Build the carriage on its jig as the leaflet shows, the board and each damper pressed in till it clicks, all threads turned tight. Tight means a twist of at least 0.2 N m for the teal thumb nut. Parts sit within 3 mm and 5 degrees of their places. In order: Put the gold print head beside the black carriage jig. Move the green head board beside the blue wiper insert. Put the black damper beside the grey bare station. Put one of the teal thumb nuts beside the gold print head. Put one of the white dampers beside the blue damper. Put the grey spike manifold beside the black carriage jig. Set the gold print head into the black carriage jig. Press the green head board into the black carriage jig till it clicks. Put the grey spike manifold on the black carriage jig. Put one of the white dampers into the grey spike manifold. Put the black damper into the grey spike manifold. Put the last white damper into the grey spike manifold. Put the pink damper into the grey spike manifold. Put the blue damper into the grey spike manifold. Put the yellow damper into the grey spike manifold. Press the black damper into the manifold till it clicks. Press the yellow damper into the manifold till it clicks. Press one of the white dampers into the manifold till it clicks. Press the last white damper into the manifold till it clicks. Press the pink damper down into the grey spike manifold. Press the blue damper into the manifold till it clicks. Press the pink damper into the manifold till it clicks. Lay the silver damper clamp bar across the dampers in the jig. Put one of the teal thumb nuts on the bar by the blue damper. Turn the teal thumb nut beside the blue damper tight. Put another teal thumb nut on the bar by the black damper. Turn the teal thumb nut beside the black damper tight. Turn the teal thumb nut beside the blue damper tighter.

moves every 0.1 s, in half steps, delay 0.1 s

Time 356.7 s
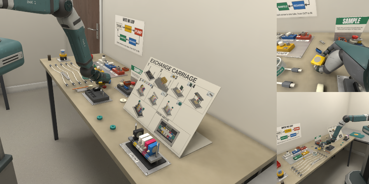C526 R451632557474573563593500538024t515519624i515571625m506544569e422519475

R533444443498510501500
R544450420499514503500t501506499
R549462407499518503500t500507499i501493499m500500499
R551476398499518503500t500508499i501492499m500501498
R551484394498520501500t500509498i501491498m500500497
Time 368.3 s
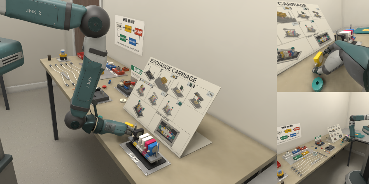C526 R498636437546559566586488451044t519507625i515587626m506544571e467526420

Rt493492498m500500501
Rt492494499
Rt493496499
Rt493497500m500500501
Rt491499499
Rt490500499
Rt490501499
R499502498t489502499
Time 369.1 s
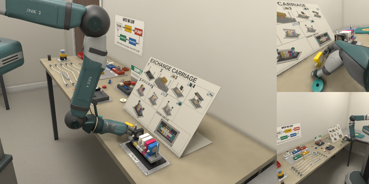C526 R498636438546558567586488450052t518500624i515588625m506544574e467525420

R499500498
R499496498t489503499
R499488498t490504499
R500474500
R500460500t496503500
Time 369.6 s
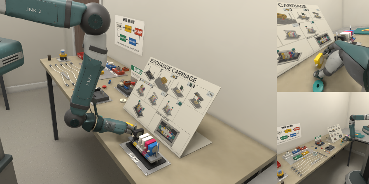C526 R498633437546559566586488451048t508504623i515588625m506544574e467522420

R499450503500500504500t505502501
R500448507501500513500t507502502
R502466506502502518500t507501501
R501494502504504517500
R502508499503504512500
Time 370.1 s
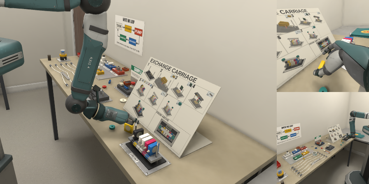C526 R498624438541562567586497449046t514506624i515588625m506544574e467509420

hold
R500502500
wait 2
R501508502503502498500t500505500i500496500
R500514500507502493500
R498516501507502493500i500496500
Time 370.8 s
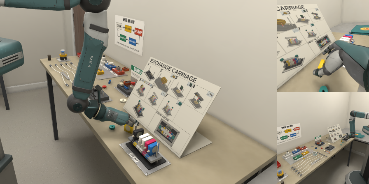C526 R498625438540562567585501448045t515506624i515587626m506544574e467508420

R498514501505502497500t500504500i500495500
R500512500503502498500t500504500
R499512498t500504500i500495500
R500508500t500503500i500495500
R500508500t500503500i500495500
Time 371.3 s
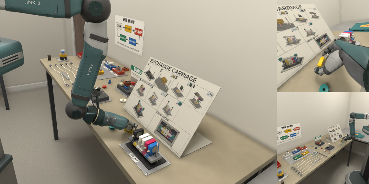C526 R498629438544558569585500447034t515514624i515579626m506544574e467515421

R500506500t500504500i500495500
R500504500i500495500
R500502500t501504500i500494500
R500502500t501504500i500494500
Rt500504500i500494500
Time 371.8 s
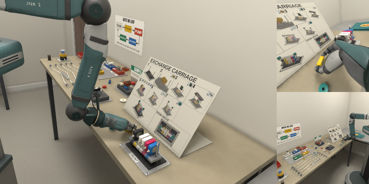C526 R498631438544558569585500447026t515518624i515573626m506544574e467516421

Rt500501500i500498500
Rt500505499i500494498m500500498
Rt500506499i501493498m500500497
R500500500497498502500t500508499i501492498m500500497
R502500503479490511500i501493499m500500497
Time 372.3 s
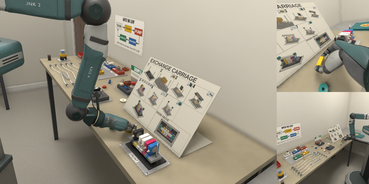C526 R498631438543558569585500447024t515519624i515570625m506544572e467517421

R505498504460480523500m500500497
R506496506452472526500m500500497
R506498506452466521500
R506498506454464517500m500500497
R506498506458462513500
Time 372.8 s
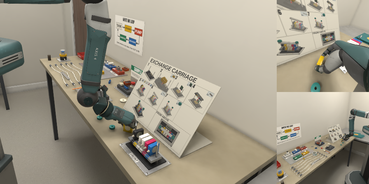C526 R498631439517586549595500468023t516519624i515570625m506544568e466501421

R504500507463464509500
R503500505467464504500m500500498
R503500505468464502500
R502502506469462501500
R502502506473464498500
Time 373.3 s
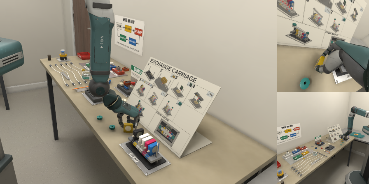C526 R498631439499598518600500506023t515519624i515570625m506544565e464492422

R502502506473464496500
R500502504475464495500
R499502506476464492500
R498504504476462492500
R496504505476464489500
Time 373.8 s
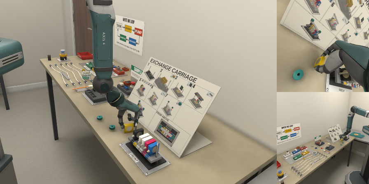C526 R499631439502600497593500536023t515519624i515570625m506544565e463491424

R496504505478464488500
R496504505477464486500
R495506503478462484500
R495506503478464481500
R495506503478464476500
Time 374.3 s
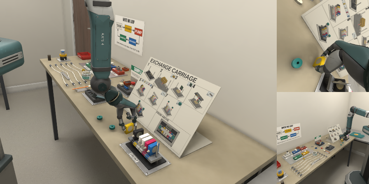C526 R498632440522595477573500568023t514519624i515570625m506544565e462493427

R492506503479466475500
R494504502488478484500
hold
hold
hold
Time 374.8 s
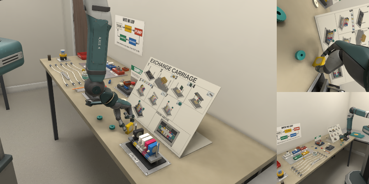C526 R498632440537589472561500580023t514519624i515570625m506544565e462495429

R500494500
R500484500
R502466499
R503448493500502500500
R509430485501506502500
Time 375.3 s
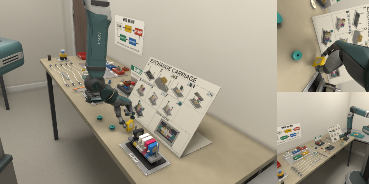C526 R498625439536589472561500579023t514519624i515570625m506544565e460488428

R515416471502510503500
R523412454503516505500
R531418437503522505500
R540436422505526504500t502508499
R544458413505528504500
